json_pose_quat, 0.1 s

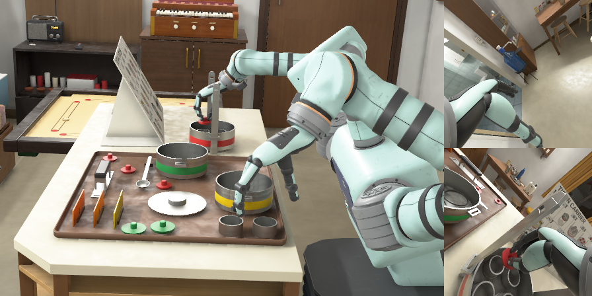R 473 -562 102, 7 -1 -100, 99 -9 7, 6, tips 13 31 104, 21 49 105, 6 49 105. L 386 429 268, 0 0 -100, -87 -50 0, 81, tips 13 10 103, 18 -89 104, 3 -90 105. Base. Camera 485 1281 640, -3 -94 -33, -100 2 5
{"right": {"position": [0.473, -0.562, 0.102], "rotation": [0.027, 0.739, 0.673, 0.024], "gripper": 0.006, "thumb": [0.013, 0.031, 0.104], "index": [0.021, 0.049, 0.105], "middle": [0.006, 0.049, 0.105]}, "left": {"position": [0.386, 0.429, 0.268], "rotation": [0.002, -0.866, 0.499, 0.000], "gripper": 0.081, "thumb": [0.013, 0.010, 0.103], "index": [0.018, -0.089, 0.104], "middle": [0.003, -0.090, 0.105]}, "base": [0.000, 0.000, 0.000]}

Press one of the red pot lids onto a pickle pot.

{"right": {"position": [0.473, -0.562, 0.092], "rotation": [0.026, 0.739, 0.673, 0.022], "gripper": 0.000, "thumb": [0.014, 0.044, 0.100], "index": [0.019, 0.043, 0.103], "middle": [0.005, 0.042, 0.102]}, "left": {"position": [0.387, 0.429, 0.267]}}
